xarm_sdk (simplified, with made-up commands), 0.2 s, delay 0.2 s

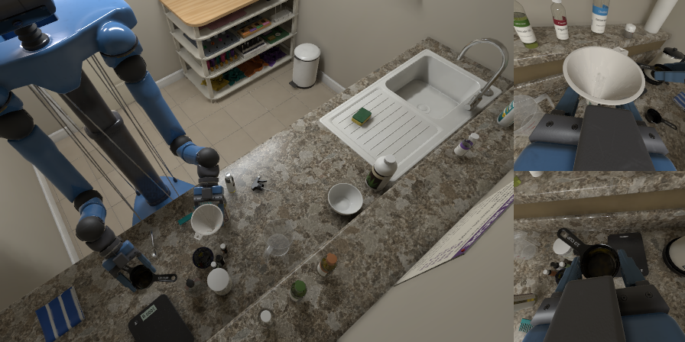R 714 -139 270, 75 14 -64, 18 -98 0, 67. L 713 129 314, 77 -52 -37, -57 -82 -1, 64. Base. Camera 1103 76 1215, -43 28 -86, 61 79 -4
right.set_servo_cartesian([714.4, -139.0, 270.1, -179.9, -50.0, 10.2])
right.set_gripper_position(609)
left.set_servo_cartesian([712.8, 129.2, 314.5, -178.8, -68.2, -35.7])
left.set_gripper_position(581)
base.move(0.0, 0.0, 0.0)

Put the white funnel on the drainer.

right.set_servo_cartesian([714.3, -137.3, 270.4, -180.0, -50.0, 10.3])
right.set_gripper_position(595)
left.set_servo_cartesian([712.8, 131.0, 314.4, -179.0, -68.2, -35.5])
left.set_gripper_position(572)
base.move(0.0, 29.1, 0.0)
